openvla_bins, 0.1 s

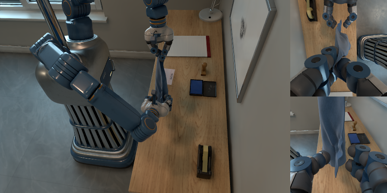R 62 15 972, 31 -44 84, 95 19 -25, 26, tips 0 -25 116, 15 24 118, -15 23 117. L 60 -165 908, 11 81 57, -97 -4 24, 0, tips 0 4 116, 17 -8 120, -17 -8 120. Camera 1811, -9 -62 -78

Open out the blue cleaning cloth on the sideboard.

129 126 131 128 128 128 59 128 128 128 128 128 128 128 128 128 128 128 128 128 128 128 0 128 128 128 128 128 128 128 128 128
